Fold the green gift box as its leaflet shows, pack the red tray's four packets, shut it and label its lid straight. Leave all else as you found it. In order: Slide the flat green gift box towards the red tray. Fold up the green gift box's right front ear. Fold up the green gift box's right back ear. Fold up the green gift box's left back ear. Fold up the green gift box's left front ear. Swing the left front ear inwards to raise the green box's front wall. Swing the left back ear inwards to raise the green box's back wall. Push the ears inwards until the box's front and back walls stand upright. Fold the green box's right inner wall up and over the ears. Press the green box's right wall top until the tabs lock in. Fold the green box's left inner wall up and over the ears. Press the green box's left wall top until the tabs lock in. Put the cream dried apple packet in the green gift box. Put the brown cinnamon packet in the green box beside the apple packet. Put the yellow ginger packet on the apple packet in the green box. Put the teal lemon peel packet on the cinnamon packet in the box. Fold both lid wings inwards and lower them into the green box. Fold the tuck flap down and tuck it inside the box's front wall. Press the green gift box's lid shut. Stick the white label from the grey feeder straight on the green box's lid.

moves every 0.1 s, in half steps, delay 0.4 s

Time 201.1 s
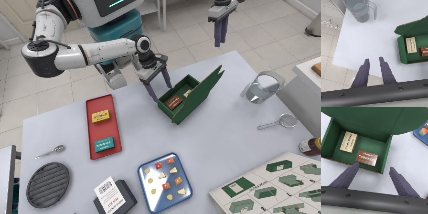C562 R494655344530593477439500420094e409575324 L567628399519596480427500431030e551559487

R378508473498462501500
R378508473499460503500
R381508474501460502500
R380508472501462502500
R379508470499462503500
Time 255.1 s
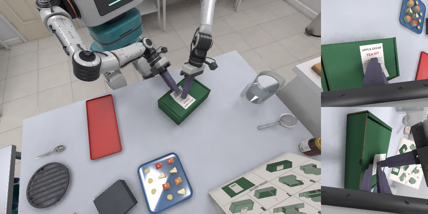C562 R514659351557558441540418458012e433593335 L521662344476587458436453439000e546580443

R486492512
R477488525e512480505
R469476534e519462510 Le497496499
R458460527501502502500e503460498
R447446507505504501500e478460482
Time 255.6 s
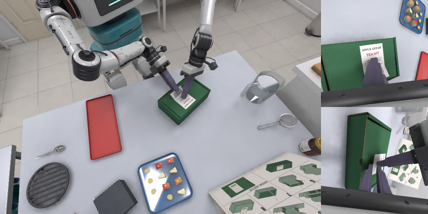C562 R513658352557557441540418458012e433593335 L521662344476587457436453439000e546580443

R437450478511506503500 L498498501
R429466453514506504500 L497482502
R424476435516508504500 L486472512
R420480433516510504500 L466476533
R424480435516508504500 L460494543
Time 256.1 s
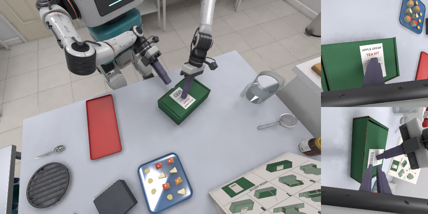C562 R502648357556559442540420456012e432584334 L521662344476587457436453439000e546579443

R429482440516508504500 L469510534
R438486448514508504500 L483522519
R455490461511506503500 L492530507
R474494478 L497524502
R490496490 L500512500
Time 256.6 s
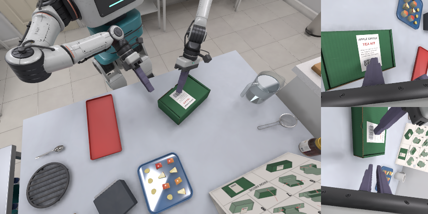C562 R481642340550570448539429441012e401577323 L515658350476587458436453439000e547574447

hold
hold
hold
hold
R502502499
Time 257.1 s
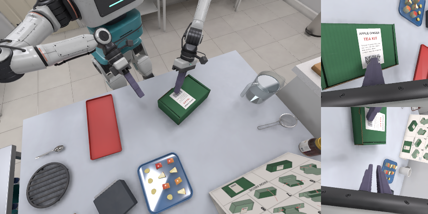C562 R472640333547574452538434435012e382575322 L513662352476587457436453439000e548575448

hold
R501502497
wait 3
R500500500501500502538 L500488500500500500540
L504468502502500499540e501472509
L520446519501500495540
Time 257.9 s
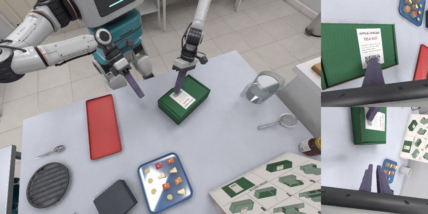C562 R473640333547574451538434436012e382575322 L513662352476587458436453439000e548575448

L540442542504500491540
L559452563506498487540
L570462575509498483525
R500500500 L575468579508498482500
L576468581508498482500
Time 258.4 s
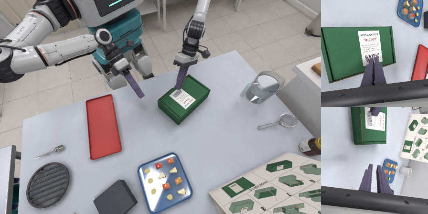C562 R472640333546575452538434435024e382575322 L516654355478588458435455438014e548570450

L575470579511498482500e502472568
L569472571509498483500e499476558
L552478555506498487500
L536484539507498492500
L520494519
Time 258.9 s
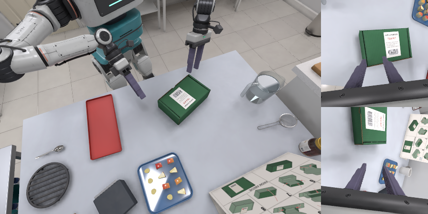C562 R473640333546574452538434435050e382575322 L535644376493593464431470434050e552561469

L507498505502500499500
hold
hold
hold
hold
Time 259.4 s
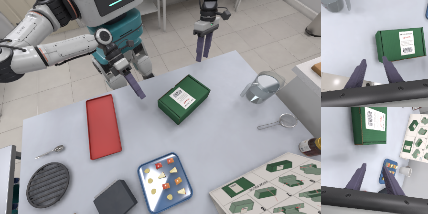C562 R473640333546574452538434435050e382575322 L546640387502595469430479432050e551557480

hold
hold
hold
R498500501
hold
R500500500
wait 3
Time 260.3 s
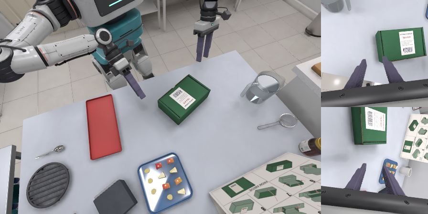C562 R472640333546574452539434435050e382575322 L546640387502595469429479432050e551557480

hold
hold
hold
hold
hold
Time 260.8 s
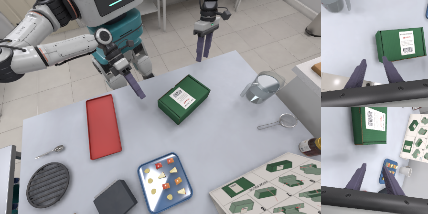C562 R472640333546574452538434435050e382575322 L546640387502595469429479432050e551557480

hold
hold
hold
hold
hold
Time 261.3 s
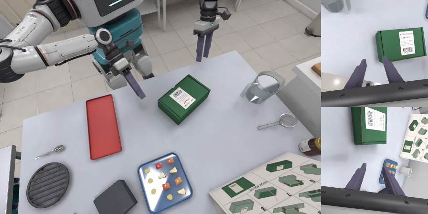C562 R472640333546574452538434435050e382575322 L546640387502595469429479432050e551557480

done
